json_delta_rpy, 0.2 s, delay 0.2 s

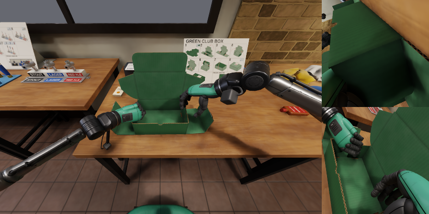R 476 -115 129, 0 13 -99, 66 74 10, 44, tips 15 17 124, 21 76 125, 4 77 125, -13 77 122, -28 79 109. L 555 114 56, 92 -1 -38, 2 100 1, 0, tips 17 -38 106, 19 -52 108, 7 -45 63, -10 -43 56, -22 -42 50. Base. Head 0 32. Camera 182 -1 438, 71 0 -70, 0 -100 0

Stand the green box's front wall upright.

{"right": {"position": {"x": 8.8, "y": -22.7, "z": 3.2}, "rotation": {"roll": 4.9, "pitch": -4.3, "yaw": 8.8}, "grip": 0.47}}
